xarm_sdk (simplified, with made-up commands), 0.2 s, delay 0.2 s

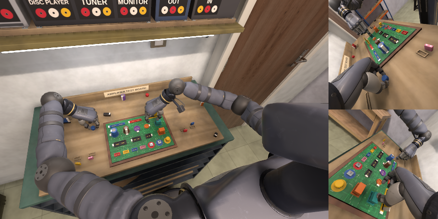R 496 82 76, 1 -2 -100, 0 100 -2, 18, tips 14 24 124, 15 71 126, 7 43 73, -10 40 66, -22 39 59. L 563 377 33, 0 0 -100, 17 98 0, 5, tips 15 -33 124, 16 -63 125, 6 -44 64, -10 -41 57, -21 -41 52. Camera 78 252 739, 55 -29 -78, -34 -93 11
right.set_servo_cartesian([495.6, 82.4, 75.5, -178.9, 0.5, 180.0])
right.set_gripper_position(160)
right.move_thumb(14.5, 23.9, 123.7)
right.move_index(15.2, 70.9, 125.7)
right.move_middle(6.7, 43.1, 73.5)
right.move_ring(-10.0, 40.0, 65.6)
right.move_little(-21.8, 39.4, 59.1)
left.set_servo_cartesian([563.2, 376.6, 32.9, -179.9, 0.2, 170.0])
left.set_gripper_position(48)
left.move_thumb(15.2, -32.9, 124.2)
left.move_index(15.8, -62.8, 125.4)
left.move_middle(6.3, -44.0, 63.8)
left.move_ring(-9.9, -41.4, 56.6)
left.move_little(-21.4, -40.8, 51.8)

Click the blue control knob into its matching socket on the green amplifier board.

right.set_servo_cartesian([495.9, 82.1, 88.7, -180.2, 0.2, 180.0])
right.set_gripper_position(174)
right.move_thumb(14.6, 22.6, 124.7)
right.move_index(15.1, 70.6, 125.6)
right.move_middle(6.6, 43.2, 73.7)
right.move_ring(-10.0, 40.1, 65.7)
right.move_little(-21.7, 39.4, 59.1)
left.set_servo_cartesian([564.9, 377.3, 32.8, -179.9, 0.2, 170.0])
left.set_gripper_position(0)
left.move_thumb(16.2, -43.0, 121.3)
left.move_index(17.0, -52.5, 122.5)
left.move_middle(6.3, -45.0, 63.0)
left.move_ring(-10.0, -41.5, 56.5)
left.move_little(-21.4, -41.7, 50.9)
